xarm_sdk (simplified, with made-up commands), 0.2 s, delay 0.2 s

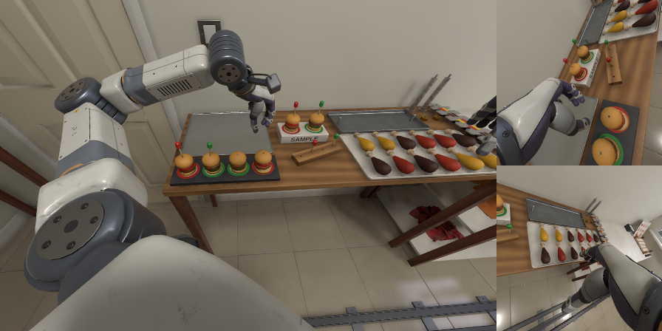R 613 -146 264, 0 0 -100, 100 0 0, 96, tips 15 -12 123, 21 106 124, 4 106 125, -13 107 122, -28 104 102. L 490 292 170, 0 0 -100, -100 6 0, 32, tips 15 -23 125, 23 -70 125, 7 -71 125, -10 -40 66, -21 -39 59. Base. Head 38 47. Camera 113 49 467, 54 42 -73, 61 -79 0
right.set_servo_cartesian([613.0, -146.5, 264.2, 179.9, 0.1, 90.0])
right.set_gripper_position(850)
right.move_thumb(14.9, -12.0, 123.1)
right.move_index(21.1, 105.6, 124.2)
right.move_middle(3.9, 106.3, 125.3)
right.move_ring(-12.5, 106.7, 121.6)
right.move_little(-28.1, 104.4, 102.2)
left.set_servo_cartesian([489.7, 291.5, 170.3, 179.7, -0.1, -93.4])
left.set_gripper_position(285)
left.move_thumb(15.1, -23.2, 124.6)
left.move_index(23.5, -70.0, 125.5)
left.move_middle(6.7, -70.8, 125.4)
left.move_ring(-10.0, -40.4, 65.6)
left.move_little(-21.0, -39.1, 59.4)
base.move(0.0, 0.0, 0.0)
head.move(37.7, 46.9)

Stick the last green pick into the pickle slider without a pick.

right.set_servo_cartesian([613.2, -146.7, 263.9, 180.0, 0.0, 90.0])
left.set_servo_cartesian([576.0, 224.2, 153.0, 180.1, 0.0, -93.4])
left.move_thumb(15.2, -22.5, 124.4)
left.move_index(23.3, -70.7, 125.5)
left.move_middle(6.7, -70.6, 125.2)
left.move_ring(-10.1, -40.2, 65.7)
left.move_little(-20.6, -39.2, 59.5)
